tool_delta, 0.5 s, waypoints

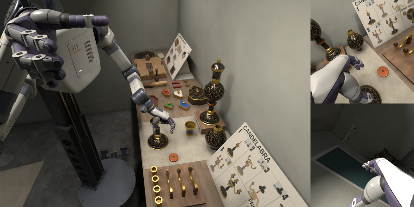R -105 82 261, 96 -2 -29, -29 0 -96, 96, tips 15 -12 123, 21 106 124, 4 106 125, -13 107 122, -28 104 102. L 7 751 720, 2 96 -27, -100 1 -3, 75, tips 15 -2 124, 24 -92 125, 6 -92 125, -10 -40 66, -21 -39 59. Base. Camera 884, -3 62 79, 100 5 0

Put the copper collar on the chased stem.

R500501501500500500500 L555454586497470521500t500500500i500500500m500500500r500500500l500500500 B500500500
